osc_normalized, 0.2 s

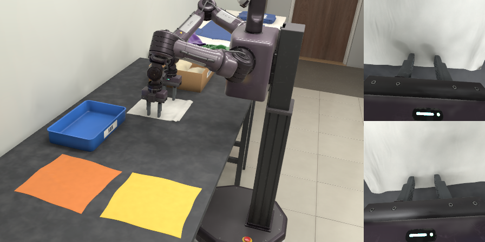R 445 -88 14, 0 0 -100, 100 0 0, 40. L 446 124 14, 0 0 -100, -100 0 0, 40. Base. Camera -145 1721 845, 24 -86 -45, -95 -30 6

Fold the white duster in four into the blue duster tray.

[0.000, 0.002, -0.005, 0.000, 0.000, 0.000, 0.34, 0.000, 0.000, 0.000, 0.000, 0.000, 0.000, 0.33, 0.000, 0.000, 0.000]
